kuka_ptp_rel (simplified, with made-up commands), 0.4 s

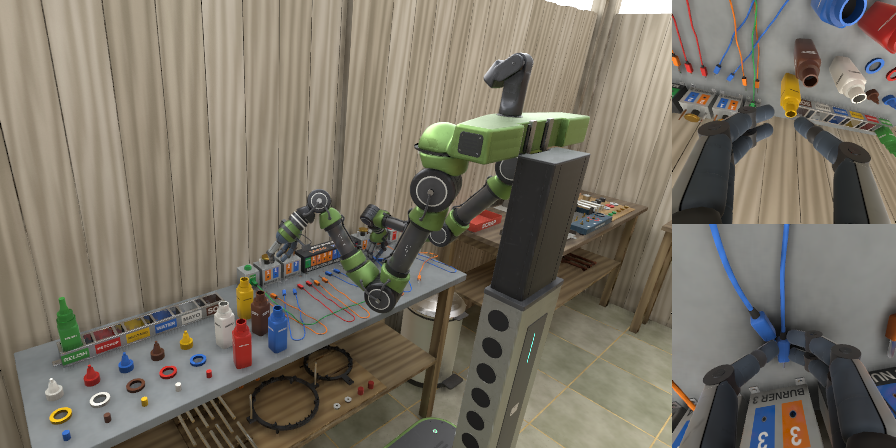R joints -10 30 61 -37 -98 -74, 646 -188 17, 8 4 -100, 14 99 5, 7, tips 0 -13 144, 12 12 146, -12 11 146. L joints 24 11 131 -36 -104 -115, 481 460 271, 43 12 -90, -20 98 3, 22, tips 0 20 145, 12 -19 147, -12 -19 147. Torso joints 698. Base. Camera -559 1152 902, 69 -62 -38, -65 -76 5

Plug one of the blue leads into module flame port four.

R: PTP_REL {A1 -0.38, A2 -2.23, A3 8.65, A4 -0.73, A5 -5.32, A6 -3.61}
R: GRIP(0.0)
R: SET_thumb({thumb_x 0.0, thumb_y -8.3, thumb_z 6.6})
R: SET_index({index_x 0.0, index_y 5.8, index_z 3.6})
R: SET_middle({middle_x 0.0, middle_y 5.7, middle_z 3.6})
L: PTP_REL {A1 0.04, A2 -0.08, A3 0.15, A4 0.03, A5 -0.02, A6 -0.03}
L: GRIP(22.2)
